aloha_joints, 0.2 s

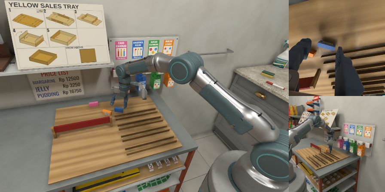R joints -18 61 57 0 61 -125, 722 225 866, 1 0 -100, -60 -80 -1, 69. Torso joints 168. Base. Camera -17 554 1507, 69 -44 -57, -49 -87 7
[-0.314, 1.059, 1.003, 0.002, 1.069, -2.180, 0.77, 0.168, 0.000, 0.000, 0.000]

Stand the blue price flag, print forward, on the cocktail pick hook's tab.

[-0.316, 1.103, 0.983, 0.001, 1.047, -2.168, 0.77, 0.168, 0.000, 0.000, 0.000]
